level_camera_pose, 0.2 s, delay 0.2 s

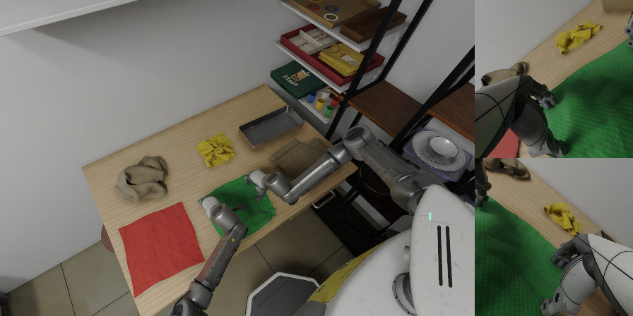R 93 1066 548, -1 100 2, -57 -2 82, 70, tips 12 8 133, 25 94 135, 6 93 135, -11 94 131. L -87 1065 431, -2 100 2, 58 3 -82, 70, tips 12 -8 134, 25 -94 136, 7 -94 135, -11 -94 131. Base. Camera 1087, 1 83 56, 100 -2 0
R523766387499600502443498582070t500500500i500500500m500500500r500500500 L478766358498600502558503418070t500500500i500500500m500500500r500500500 B500500500

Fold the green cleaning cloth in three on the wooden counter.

R523767387i500501500 L478767358498600502558503418069t500499500i500501499m499500500
